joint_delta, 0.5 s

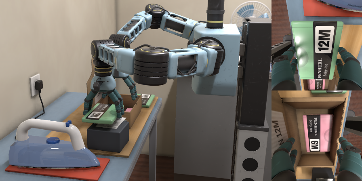R joints 111 15 -111 99 -72 73 77, 425 -3 112, 0 0 -100, -100 0 0, 112, tips 19 -64 131, 19 65 131, -19 64 131, -19 -63 131. L joints 99 65 -96 119 -86 90 54, 418 247 126, 0 0 -100, 100 0 0, 107, tips 19 62 131, 19 -61 132, -19 -61 132, -19 62 132. Torso joints 690. Base. Camera 55 1426 561, 20 -94 -28, -98 -21 0

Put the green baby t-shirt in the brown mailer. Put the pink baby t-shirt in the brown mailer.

R581669521621536567456457t500524500i500478500m500476500r500521500 L486336518497508490660485t500498501i500506502m500506502r500492502
